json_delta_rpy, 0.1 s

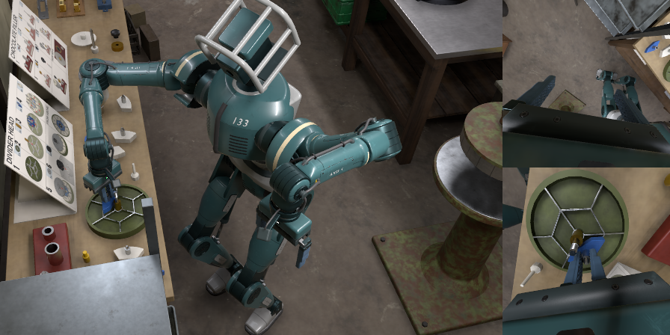R 430 -205 77, 0 0 -100, 99 16 0, 15. L 354 434 414, 0 0 -100, 0 -100 0, 110. Base. Camera 929 871 1426, -50 -47 -73, -72 69 4

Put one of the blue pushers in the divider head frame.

{"right": {"position": {"x": 0.0, "y": 0.5, "z": -6.6}, "grip": 0.00}}
